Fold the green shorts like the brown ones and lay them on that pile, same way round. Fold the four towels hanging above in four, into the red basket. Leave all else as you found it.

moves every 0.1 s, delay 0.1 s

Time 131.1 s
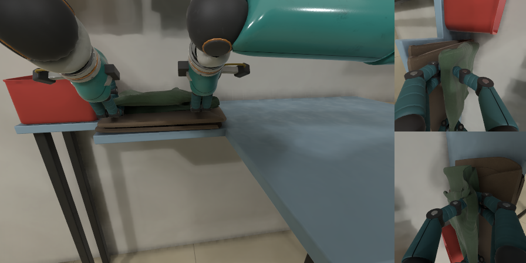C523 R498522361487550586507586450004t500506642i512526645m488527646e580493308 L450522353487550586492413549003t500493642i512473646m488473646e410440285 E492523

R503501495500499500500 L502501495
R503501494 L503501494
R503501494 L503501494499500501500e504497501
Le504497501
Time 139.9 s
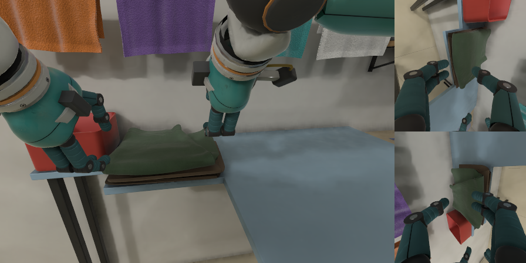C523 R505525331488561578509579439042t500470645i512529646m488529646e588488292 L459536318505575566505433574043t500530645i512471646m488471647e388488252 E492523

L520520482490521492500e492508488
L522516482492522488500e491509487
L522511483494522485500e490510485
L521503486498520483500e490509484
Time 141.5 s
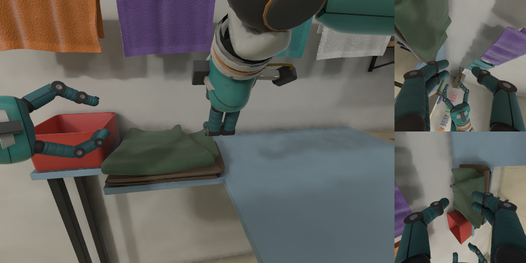C523 R505525331488561578509579440042t500470645i512529646m488529646e588488292 L445527331551509586480404521043t500530645i512471646m488471647e373502222 E492523

L430508512506472508500e496501486
L434511506503474509500e496501488
L439511501501477510500e497500489
L447513497499480509500e497501491
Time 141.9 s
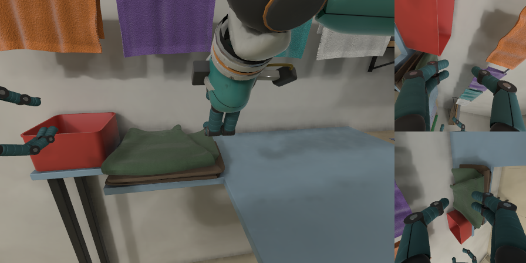C523 R505525331488561578509579440042t500470645i512529646m488529646e588488292 L417529335517505598486401508043t500530645i512471646m488471647e372502217 E492523

L454509496499482508500e498500493
L465511495498486507500e499501495
L474506495498490505500e499500496
L485505496498494503500
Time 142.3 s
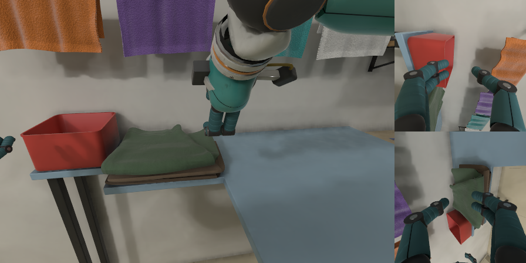C523 R505525331488561578509579440042t500470645i512529646m488529646e588488292 L396534333490507599496400507043t500530645i512471646m488471647e371502214 E492523

L494502498
hold
hold
hold
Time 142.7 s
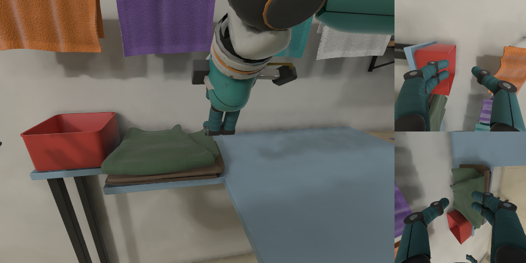C523 R505524331488561578509579440042t500470645i512529646m488529646e588488292 L392535332485509598499400509043t500530645i512471646m488471647e371502213 E492523

hold
L501500500 B500501500
L502500500 B500502500
L503500500 B501503500
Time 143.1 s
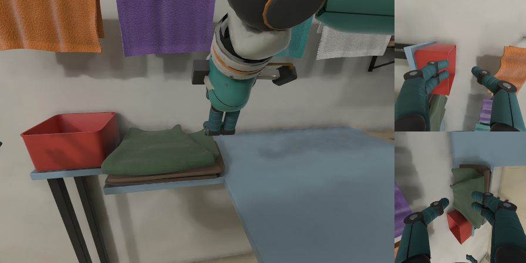C523 R505525331488561578509579440042t500470645i512529646m488529646e587488292 L392535332485509598499400509043t500530645i512471646m488471647e371502213 E492523

L504500500 B501504500
L504500500 B501505500
L505499499 B501505500
L506499499 B502506500
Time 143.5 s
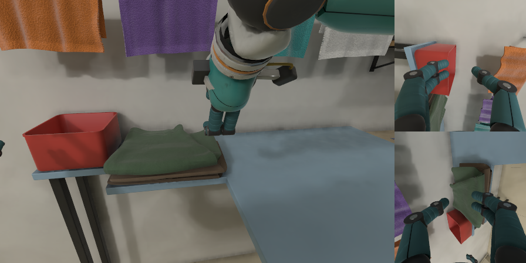C523 R505525331488561578509579440042t500470645i512529646m488529646e588488292 L394535332485509598498400509043t500530645i512471646m488471647e371502213 E492523

L508500500 B502507499
L508500500 B502508499
L508500499 B502508500
L509499499 B502509500
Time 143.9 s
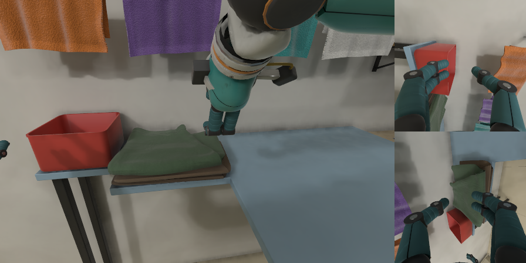C523 R505525331488561578509579440042t500470645i512529646m488529646e587488292 L397535331485509598499400509043t500530645i512471646m488471647e371503214 E492523

L510500499 B502510500
L510500499 B503511500
L511500499 B503511500
L511500499 B503512499
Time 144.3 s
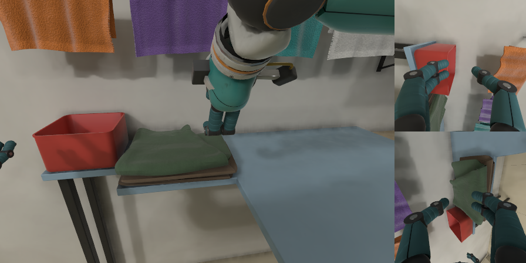C523 R505524331488561578509579440042t500470645i512529646m488529646e587488292 L402535331485509598499400509043t500530645i512471646m488471647e372505216 E492523

L513500498 B503512499
L513500498 B503513500
L513500499500499500500 B503514500
L514500499 B504514499
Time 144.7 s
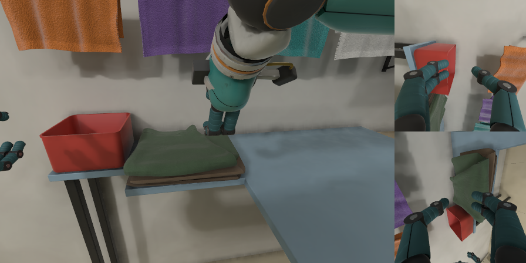C523 R505525331488561578509579440042t500470645i512529646m488529646e587488292 L407535330485509598499400509043t500530645i512471646m488471647e373507217 E492523

L514500498 B504514499
L515499499 B504515500
L516499498 B503515500
L515500498 B504516499
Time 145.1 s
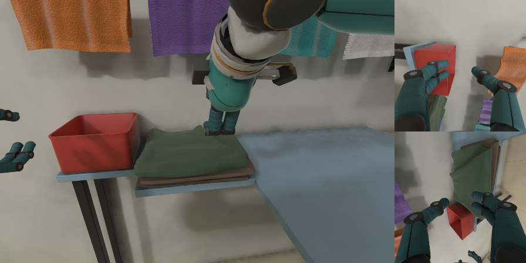C523 R505525331488561578509579440042t500470645i512529646m488529646e588488292 L413535330484509598499400509043t500530645i512471646m488471647e375509219 E492523

L515500498 B504516499
L516500499 B504516500
L516500499 B504516500
L517500498 B504517499
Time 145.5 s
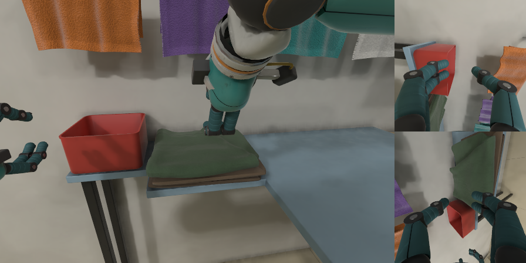C523 R505525331488561578509579440042t500470645i512529646m488529646e588488292 L419535329484509598499400509043t500530645i512471646m488471647e378512221 E492523

L516500498 B504517499
L516500498 B504517500
L517500498 B504517500
L517500498 B504517499
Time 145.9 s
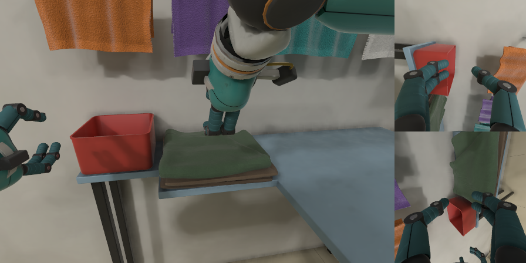C523 R505524331488561578509579440042t500470645i512529646m488529646e588488292 L427535329484509598499400509043t500530645i512471646m488471647e381515223 E492523

L517499498 B504516499
L516499498 B504516499
L516500499 B504517500
L516500499 B504517500
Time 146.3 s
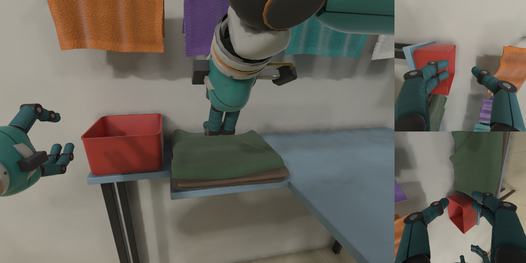C523 R505525331488561578509579440042t500470645i512529646m488529646e587488292 L435535328484509598499400509043t500530645i512471646m488471647e385520227 E492523

L515500498 B504516499
L516500498 B504515499
L516500498e510505508 B504515500
L515500498e510505508 B504515500
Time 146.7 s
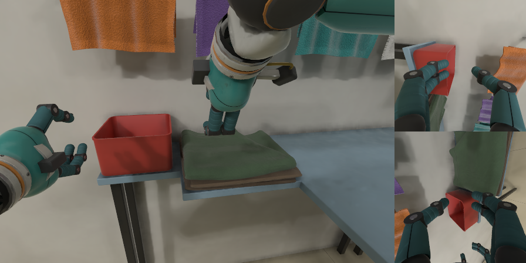C523 R505525331488561578509579440042t500470645i512529646m488529646e587488292 L442535327485509598499400509043t500530645i512471646m488471647e389523230 E492523

L515499498e510506507 B504515499
L513500499e510506506 B504514499
L514500499e510505505 B503514500
L514500498500499500500e510505505 B503513500
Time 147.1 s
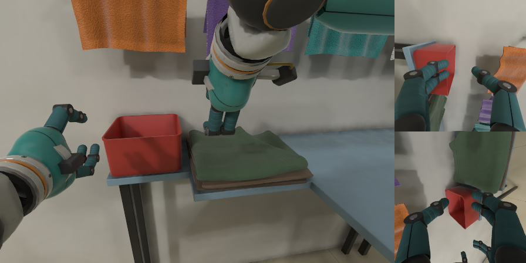C523 R505524331488561578509579440042t500470645i512529646m488529646e588488292 L447535327485509598499400509043t500530645i512471646m488471647e393524232 E492523

L512500498 B503513500
L512501499 B503512499
L511500499 B503511499
L511500499 B503511500
